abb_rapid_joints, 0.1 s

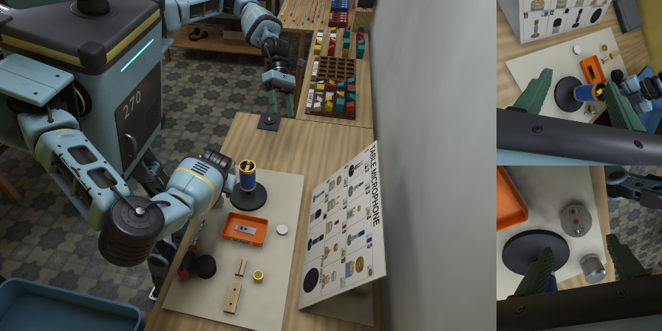R joints 86 35 -107 115 -99 53 -8, 310 -61 103, -17 36 -92, -98 4 20, 67. L joints 103 61 -107 112 -64 28 1, 471 161 271, 27 -74 -61, -58 -64 50, 66. Torso joints 501. Base. Camera 582 -687 889, -18 68 -71, 97 24 -2
T_ROB_R: MoveAbsJ [86.2,35.5,-107.1,115.0,-98.6,53.0,-7.6], vmax, fine, tool0;
T_ROB_R: g_MoveTo 66.8;
T_ROB_L: MoveAbsJ [103.1,60.8,-106.6,111.9,-64.4,28.3,0.7], vmax, fine, tool0;
T_ROB_L: g_MoveTo 66.4;
Set_torso [500.5];
Set_base [0.0,0.0,0.0];

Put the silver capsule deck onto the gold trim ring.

T_ROB_R: MoveAbsJ [83.3,32.1,-107.6,111.7,-101.3,51.6,-4.6], vmax, fine, tool0;
T_ROB_L: MoveAbsJ [96.6,63.0,-99.3,108.8,-54.6,31.1,-13.6], vmax, fine, tool0;
Set_base [-0.1,-0.2,0.0];
